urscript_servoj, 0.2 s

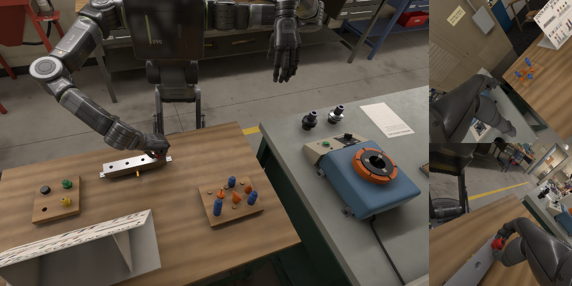R joints 76 26 -93 77 -64 70 98, 429 -45 901, 0 -1 -100, -57 82 -1, 19, tips 16 30 124, 24 65 125, 6 63 124, -10 43 56, -22 42 51. L joints 107 86 -66 127 91 -94 41, 336 351 1223, 0 0 -100, -100 0 0, 96, tips 15 12 123, 21 -106 124, 4 -106 125, -13 -107 122, -28 -104 102. Torso joints 357. Base. Camera 967 97 1640, -62 9 -78, 7 100 6
servoj([1.3282, 0.4484, -1.6227, 1.3499, -1.1094, 1.2171, 1.7124]) # right
rq_move(204) # right
set_thumb([0.016, 0.030, 0.124]) # right
set_index([0.024, 0.065, 0.125]) # right
set_middle([0.006, 0.063, 0.124]) # right
set_ring([-0.010, 0.043, 0.056]) # right
set_little([-0.022, 0.042, 0.051]) # right
servoj([1.8718, 1.4936, -1.1555, 2.2200, 1.5889, -1.6387, 0.7197]) # left
rq_move(0) # left
set_thumb([0.015, 0.012, 0.123]) # left
set_index([0.021, -0.106, 0.124]) # left
set_middle([0.004, -0.106, 0.125]) # left
set_ring([-0.013, -0.107, 0.122]) # left
set_little([-0.028, -0.104, 0.102]) # left
set_torso([0.357])
set_base([0.000, 0.000, 0.0000])

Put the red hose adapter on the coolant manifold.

servoj([1.3238, 0.5876, -1.6526, 1.5684, -1.2592, 0.9050, 2.1914]) # right
rq_move(243) # right
set_thumb([0.018, 0.048, 0.118]) # right
set_index([0.022, 0.052, 0.121]) # right
set_middle([0.006, 0.055, 0.122]) # right
servoj([1.8685, 1.4975, -1.1579, 2.2223, 1.5863, -1.6339, 0.7184]) # left
set_torso([0.358])
set_base([0.000, 0.000, -0.0002])
